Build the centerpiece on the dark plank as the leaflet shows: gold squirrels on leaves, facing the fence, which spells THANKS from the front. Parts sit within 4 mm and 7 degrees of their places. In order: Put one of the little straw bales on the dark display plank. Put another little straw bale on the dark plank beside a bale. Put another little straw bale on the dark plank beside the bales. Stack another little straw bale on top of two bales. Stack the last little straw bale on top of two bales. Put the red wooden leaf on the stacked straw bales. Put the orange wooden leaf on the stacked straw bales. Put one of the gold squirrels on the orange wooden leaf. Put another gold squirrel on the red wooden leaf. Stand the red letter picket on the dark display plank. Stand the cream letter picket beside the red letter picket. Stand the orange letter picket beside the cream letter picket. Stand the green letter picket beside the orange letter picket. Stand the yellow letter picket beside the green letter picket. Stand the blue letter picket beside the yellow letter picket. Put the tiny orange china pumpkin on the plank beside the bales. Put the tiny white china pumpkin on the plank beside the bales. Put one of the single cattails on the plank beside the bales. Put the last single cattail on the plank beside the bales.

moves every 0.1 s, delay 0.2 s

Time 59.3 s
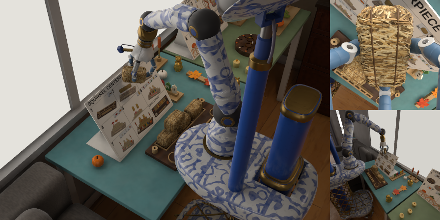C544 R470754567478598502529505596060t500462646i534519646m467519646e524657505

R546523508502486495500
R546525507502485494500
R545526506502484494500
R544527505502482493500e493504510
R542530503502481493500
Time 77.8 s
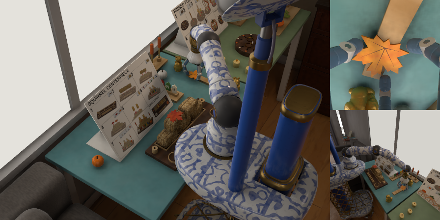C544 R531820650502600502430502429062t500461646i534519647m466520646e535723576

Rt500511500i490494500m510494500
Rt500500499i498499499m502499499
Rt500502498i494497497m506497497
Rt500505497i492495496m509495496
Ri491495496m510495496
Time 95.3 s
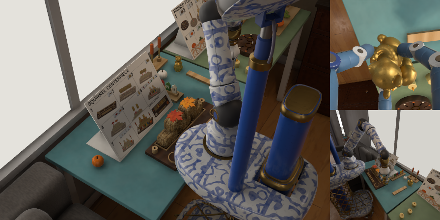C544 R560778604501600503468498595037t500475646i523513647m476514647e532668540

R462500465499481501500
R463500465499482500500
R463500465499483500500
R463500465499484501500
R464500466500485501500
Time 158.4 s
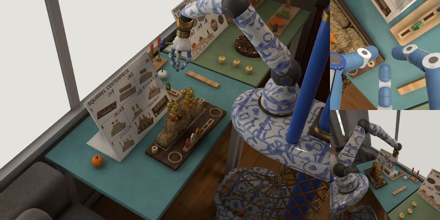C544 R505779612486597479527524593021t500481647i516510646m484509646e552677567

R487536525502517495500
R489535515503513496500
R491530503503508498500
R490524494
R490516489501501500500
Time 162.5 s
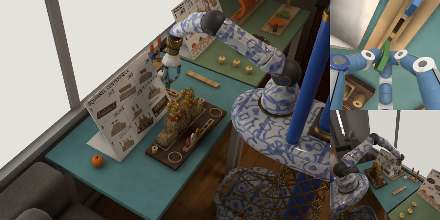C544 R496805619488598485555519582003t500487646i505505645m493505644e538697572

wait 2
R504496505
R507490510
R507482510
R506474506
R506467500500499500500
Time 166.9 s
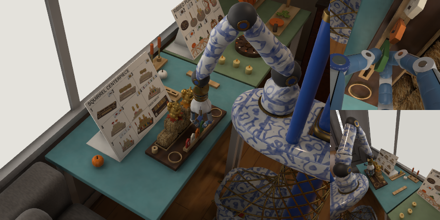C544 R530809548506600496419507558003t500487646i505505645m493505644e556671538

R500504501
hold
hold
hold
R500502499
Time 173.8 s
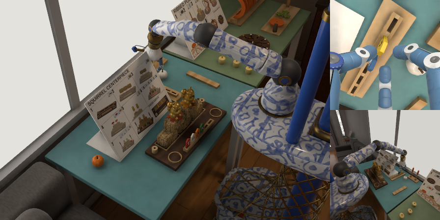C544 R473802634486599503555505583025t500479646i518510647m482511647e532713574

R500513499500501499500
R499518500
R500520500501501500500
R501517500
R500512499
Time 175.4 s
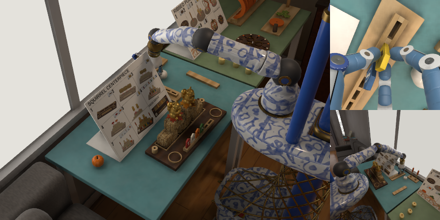C544 R473812634487599504556504583011t500486647i512507647m489507647e531719575

Ri500500499m505496500
Rm505496499
Rt500503499i497498498m503497498
Rt500508497i490494496m508494494
Rt500513494i485491492m513491490
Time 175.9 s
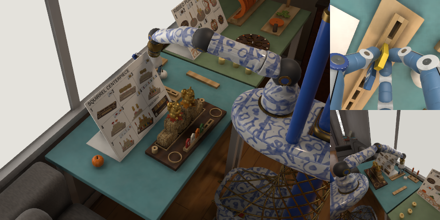C544 R473812634487599504556504583008t500484647i510506646m493505647e531719575

Rt500514493i485491491m515490489
Rm514491490
R500496500
R500492500
R500488500
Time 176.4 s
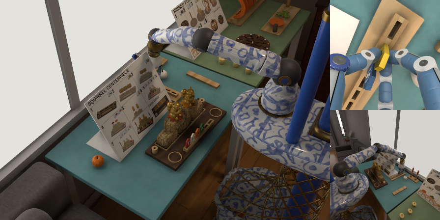C544 R473812634487599504556504583003t500486646i506504645m495504646e531718575

R500486500
R500487500
R500489500
hold
R500498500
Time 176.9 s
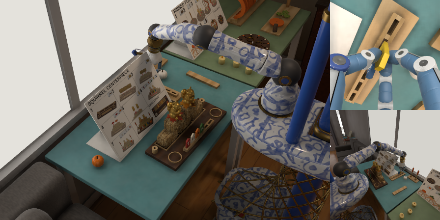C544 R473805634486599504556504583003t500486646i506504645m495504646e532715574

hold
hold
R504496506
R508491511
R509484512499499499500
R508476508499498499500
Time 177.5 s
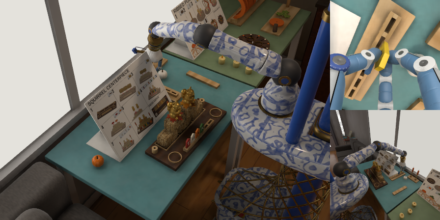C544 R475803636487599505556504583003t500486646i506504645m495504646e533713575

R508468503498495498500
R511463497495490496500
R517460491492482495500
R524460485490476494500
R529464477490475495500e510477497
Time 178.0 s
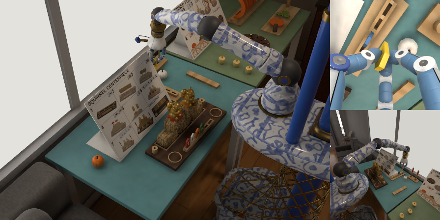C544 R481786636492600496542507591003t500486646i506504645m495504646e537705579

R531469471490477496500e510473487
R532475466492479497500
R533480463494481499500m513492491
R534485460495482500500
R535488460496482501500
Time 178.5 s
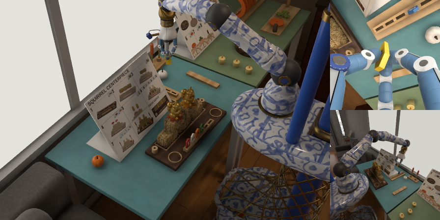C544 R500769618503598480499520598003t500486646i506504645m495504646e545687570

R535492460497482502500t500513493m514491490
R535495459497483504500
R535498458498484505500
R535501457498484505500
R534505457499485506500
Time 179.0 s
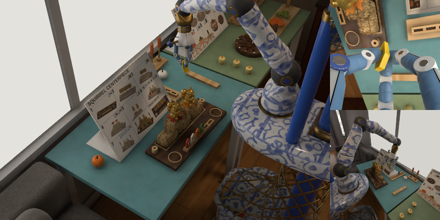C544 R518767598502597477469523593003t500487646i506505645m495504646e563667558

R532509458499486507500t500512494
R529514457500486507500
R525519457501485507500
R519526458503484506500
R512533461504483504500
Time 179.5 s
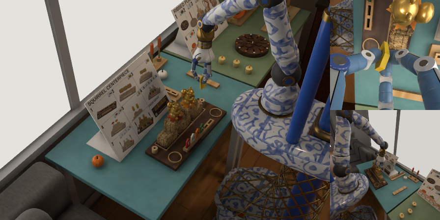C544 R534773574496597477442516580003t500487646i506505645m495504646e583657552

R504539467504483503500
R499543473505485502500e466513491
R497544480504489501500e460517494
R497541487503492501500
R498532494
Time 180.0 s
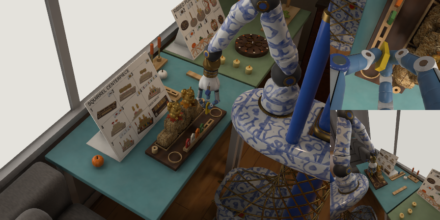C544 R536795557497599484421507560003t500487646i506505645m495504646e571662547

R499521498500499500500
R500510500
hold
R500500500500500501500
hold
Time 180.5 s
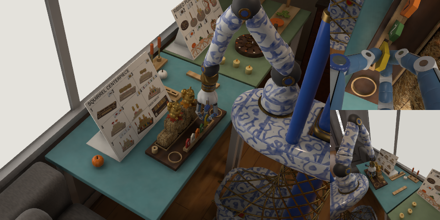C544 R536806555497599486418506557003t500487646i506505645m495504646e561667550

hold
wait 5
R499502500501500501500
R500505500501500502500
R500505500
R500503500
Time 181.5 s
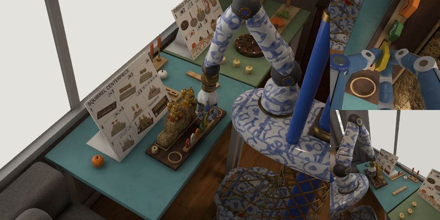C544 R536807555496599486418504557003t500487646i506505645m495504646e561668552

R500503500
R500505500
R500506501
R500506501
R500503500
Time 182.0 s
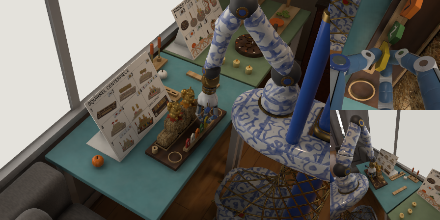C544 R536810555495599487418504557003t500487646i506505645m495504646e559669554

hold
hold
R501503500501501500500
R501506500
R501505500
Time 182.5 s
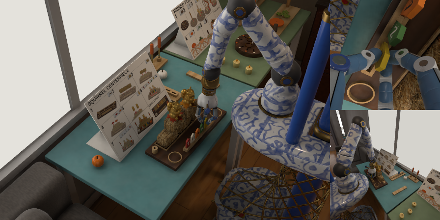C544 R536811555495599487418504557003t500487646i506505645m495504646e558670555

R500502500t500509496i490493494m511493493
Rt500503499i496498498m504497498
Rt500499500i501500500m499500500
Rt500499500i501501500m499501500
Rt500498500i502501500m498501500
Rt500498500i502501500
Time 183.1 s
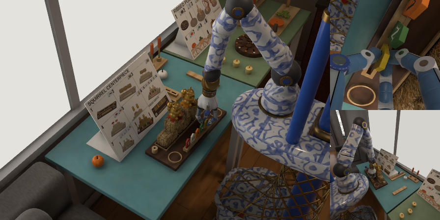C544 R536812555495599487419503558006t500485647i507506646m493505646e557671557

Rt500495500i506503500m494503500
Ri506503501m491504500
Rt500498500i506502501m492503500
Rt500501500i504501501
hold
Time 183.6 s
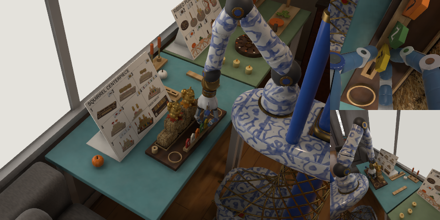C544 R536813555495599488419503558019t500480647i513509646m486509646e557671557

hold
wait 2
R500492500
R500484500t500498500i502501500m498501500
R501481499
R501479500i502501500
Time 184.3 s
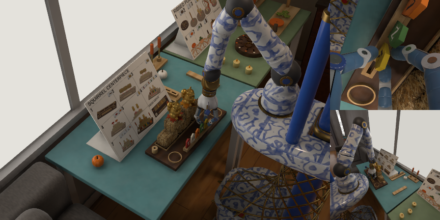C544 R536810555495599487419503558021t500481647i516509646m484509646e559669554

R500473503500501500500
R501466507500502500500
R503461516500504499500
R503460527500507498500
R503466537500510498500
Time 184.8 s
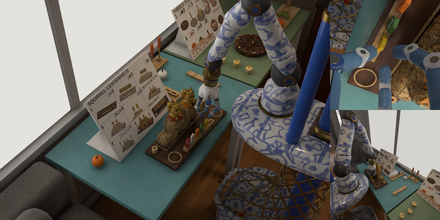C544 R537794557494599487420503560025t500479647i518510647m482510646e575659547

R504473544501513497500
R503480549501516497500
R501487551501519497500e490503506
R498492552501522497500
R493495552501524497500
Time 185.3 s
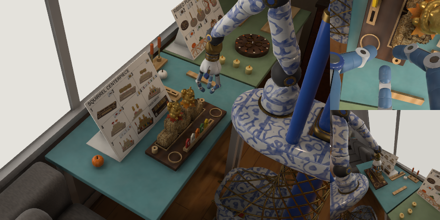C544 R539779580494599488437505578025t500479647i518510647m482510646e582657551

R488498552501526496500
R483500550501527496500
R475500546501528497500
R469500542501529498500
R463500537502528498500
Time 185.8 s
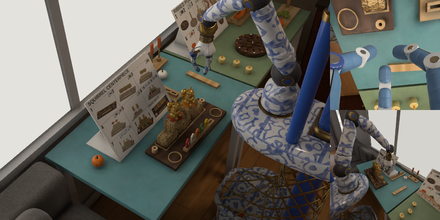C544 R532777608496600491481508598025t500479647i518510647m482510646e564666558

R458501532502526498500e465531510
R455503527501523499500e467534511
R453506524501521500500
R452511521501519500500
R453517518501517500500
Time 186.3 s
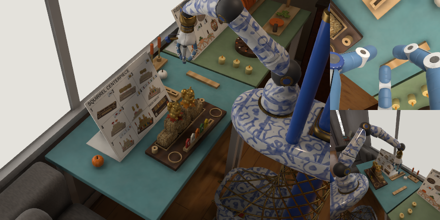C544 R510777627497600494531506595025t500479647i518510647m482510646e545684565

R458526515501513501500
R465533512501510501500
R475536506501507501500
R483536500
R486528492501501502500
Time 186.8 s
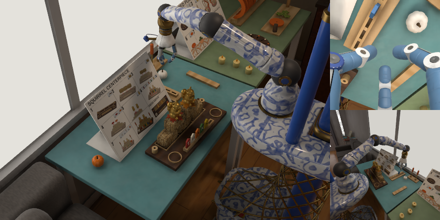C544 R488790635498600496554504584025t500479647i518510647m482510646e535706575

R487519486
R489511484
R491507487
R495504492
hold
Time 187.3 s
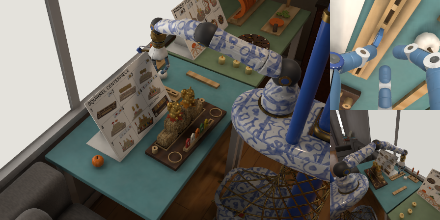C544 R481801630497600497556504583025t500479647i518510647m482510646e532712573

hold
hold
R500506501
R500513501500501500500
R500517501e496512501
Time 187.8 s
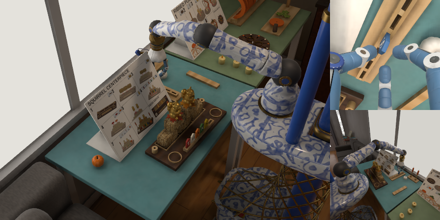C544 R480803629496600497556504583025t500479647i518510647m482510646e532713572

R500518500e496513501
R500516500500500500500
R500512500
R500506500
hold
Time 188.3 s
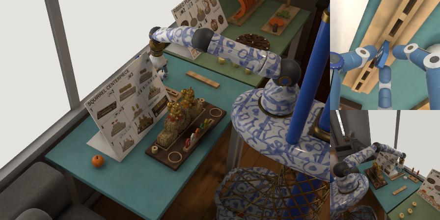C544 R480812629497600497556505582025t500479647i518510647m482510646e531718573

hold
Rt500503500i498499500m502499500
Rt500505500i496498500m504498500
Rt500505500i496498500
Rt500505500i496498500m504498500
Rt500505500i496497500m504498500
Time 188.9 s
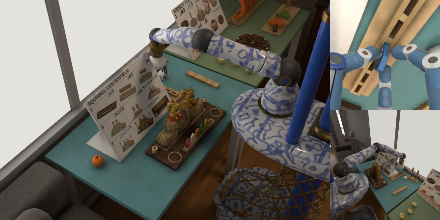C544 R480812629496600497556505582017t500484647i514508647m485509646e531719573

Rt500505500i496497500m504498500
Rt500501500i495497500m504497500
Ri500500499m504497500
Rt500499499m505497499
Rm505496499
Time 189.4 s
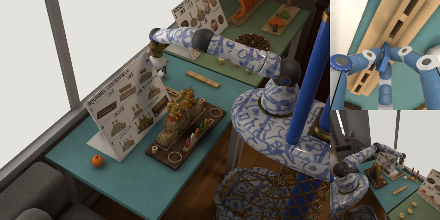C544 R480812629496600497556505582010t500486647i511507647m489507647e531718573

Rt500504498i496497498m503498498
Rt500510496i490494495m507495495
Rt500515493i484491491m512492491
Rt500515493i486491492m513490491
R500499500i490491493
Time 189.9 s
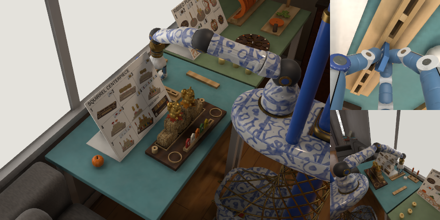C544 R480812629496600497556505582004t500487646i507506644m494506645e531719573

R500496500m511489492
R500492500t500513493
R501488500
R500486500
R500487500
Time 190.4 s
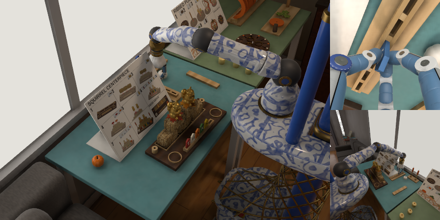C544 R480809629496600497556505582003t500488646i506505644m494505645e531716573

R500489500i491490493m510488491
R500494500
Ri488492492m513491491
hold
hold
